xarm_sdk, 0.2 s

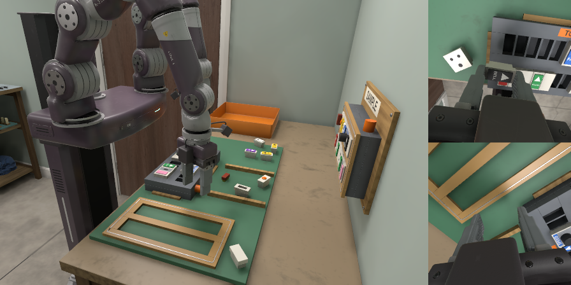R 402 -185 100, -1 0 -100, -91 42 1, 55. L 293 110 119, 0 2 -100, -7 -100 -2, 44. Base. Camera 630 -747 481, -28 87 -40, 95 32 3
right.set_servo_cartesian([402.1, -185.3, 100.2, 179.5, -0.2, -114.7])
right.set_gripper_position(495)
left.set_servo_cartesian([293.4, 109.5, 118.7, -178.9, 0.3, -3.7])
left.set_gripper_position(396)
base.move(0.0, 0.0, 0.0)

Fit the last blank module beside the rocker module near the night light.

right.set_servo_cartesian([429.6, -209.1, 99.2, 180.0, -0.4, -119.7])
left.set_servo_cartesian([300.4, 71.5, 118.2, -179.8, -0.1, 14.3])
left.set_gripper_position(306)
base.move(0.1, 0.0, 0.0)
